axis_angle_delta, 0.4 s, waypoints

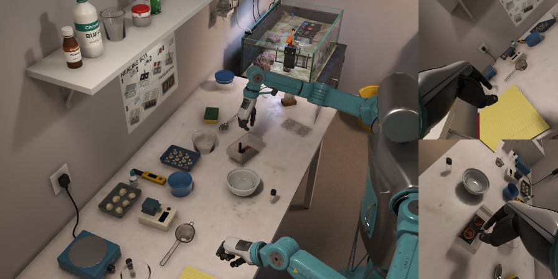R 582 -378 154, -17 -23 -96, 56 78 -29, 4, tips 15 33 124, 16 61 125, 7 43 74. L 600 324 196, 30 -11 -95, -89 33 -32, 9, tips 15 -30 124, 15 -64 125, 7 -44 74. Base. Camera 530 1102 1288, 12 -77 -63, -99 -14 -2

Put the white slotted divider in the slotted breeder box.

right position: 0.0 0.0 0.0; gripper: 0.5; thumb: 0.0 0.0 0.0; index: 0.0 0.0 0.0; middle: 0.0 0.0 -0.1
left position: 0.0 0.0 0.0; gripper: 0.9; thumb: 0.0 0.0 0.0; index: 0.0 0.0 0.0; middle: 0.0 0.0 0.0
base: -0.1 -0.5 -0.2
